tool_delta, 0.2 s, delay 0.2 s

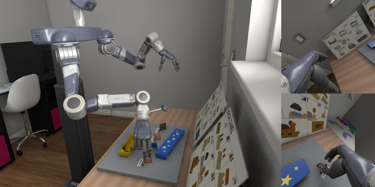R 3 501 730, 0 100 -7, -4 -7 -100, 23, tips 15 27 125, 24 65 126, 6 65 125, -10 40 66, -21 39 59. L 173 252 1285, 0 100 0, -95 0 33, 96, tips 15 12 123, 21 -106 124, 4 -106 125, -13 -107 122, -28 -104 102. Base. Camera 579, -2 30 95, 100 5 0

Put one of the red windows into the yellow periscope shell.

R500499522500500500483t500509500i500489500m500491500r500500500l501500501 L500500500 B500500500
